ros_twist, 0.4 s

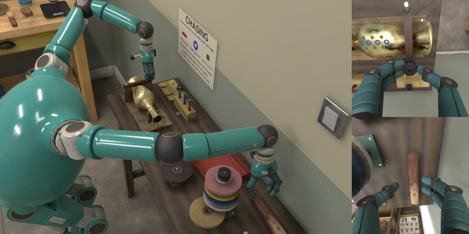R 610 -572 100, 0 -19 -98, 100 -7 1, 46, tips 0 -32 145, 12 31 146, -12 31 147. L 509 212 131, 0 0 -100, 10 99 0, 24, tips 0 21 145, 12 -20 146, -12 -20 146. Base. Camera 3 -1144 1092, 33 69 -64, 90 -43 1

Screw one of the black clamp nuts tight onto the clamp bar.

right_twist: {linear: {x: 0.000, y: 0.000, z: 0.000}, angular: {x: 0.00, y: 0.00, z: 0.00}}
right_gripper: {position: 0.046}
right_thumb: {thumb_x: 0.000, thumb_y: 0.000, thumb_z: 0.000}
right_index: {index_x: 0.000, index_y: 0.000, index_z: 0.000}
right_middle: {middle_x: 0.000, middle_y: 0.000, middle_z: 0.000}
left_twist: {linear: {x: 0.003, y: 0.000, z: 0.000}, angular: {x: 0.00, y: 0.00, z: -1.96}}
left_gripper: {position: 0.006}
left_thumb: {thumb_x: 0.000, thumb_y: -0.024, thumb_z: -0.012}
left_index: {index_x: 0.000, index_y: 0.019, index_z: -0.007}
left_middle: {middle_x: 0.000, middle_y: 0.020, middle_z: -0.009}
cmd_vel: {linear: {x: 0.000, y: 0.000}, angular: {z: 0.000}}
